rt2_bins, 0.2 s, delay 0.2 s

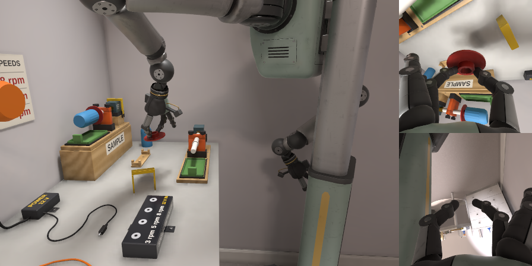R -40 -222 717, -61 -17 -78, 10 -99 14, 25, tips 0 -22 145, 23 102 129, 0 21 146, -23 101 131. L 451 226 1009, 34 -13 -93, -2 99 -15, 27, tips 0 24 144, 23 -90 140, 0 -20 146, -23 -86 141. Base. Camera -167 845 1241, 54 -80 -27, -83 -56 -1

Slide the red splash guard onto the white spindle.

0 128 128 128 128 128 128 205 128 128 128 128 128 128 128 128 128 128 128 128 120 125 128 104 146 153 231 128 128 128 128 131 129 128 128 128 128 129 128 128 128 128
